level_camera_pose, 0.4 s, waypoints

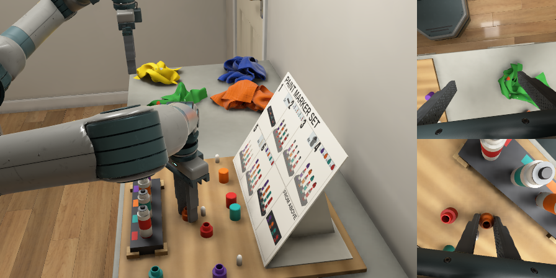R -78 717 880, 0 100 0, -61 0 79, 29. L -255 502 1347, 0 100 0, -16 0 99, 128. Camera 746, -2 50 86, 100 4 0
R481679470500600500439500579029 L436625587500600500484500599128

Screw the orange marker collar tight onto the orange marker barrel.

R480672470500600500427500568000 L436626587500600500484500599128
